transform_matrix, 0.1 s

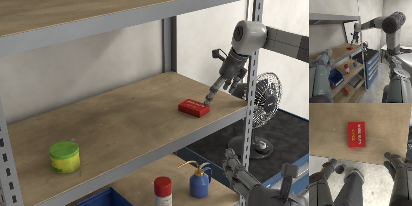R 404 -550 1489, 32 -23 -92, -57 -82 1, 112, tips 0 -65 146, 12 63 147, -12 64 146. L 348 81 1640, -8 -99 -7, -98 9 -15, 126, tips 0 75 145, 12 -74 147, -12 -74 147. Camera 480 660 2048, 10 -89 -44, -99 -10 -3
right matrix: 0.758 -0.568 0.320 0.404 -0.520 -0.823 -0.228 -0.550 0.393 0.006 -0.919 1.489; gripper: 0.112; thumb: 0.000 -0.065 0.146; index: 0.012 0.063 0.147; middle: -0.012 0.064 0.146
left matrix: -0.155 -0.985 -0.077 0.348 -0.055 0.087 -0.995 0.081 0.986 -0.150 -0.068 1.640; gripper: 0.126; thumb: 0.000 0.075 0.145; index: 0.012 -0.074 0.147; middle: -0.012 -0.074 0.147

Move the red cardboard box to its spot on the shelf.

right matrix: 0.763 -0.582 0.282 0.381 -0.547 -0.813 -0.201 -0.537 0.346 -0.001 -0.938 1.500; gripper: 0.111; thumb: 0.000 -0.064 0.146; index: 0.012 0.064 0.147; middle: -0.012 0.064 0.147
left matrix: -0.155 -0.985 -0.077 0.349 -0.056 0.087 -0.995 0.081 0.986 -0.150 -0.069 1.640
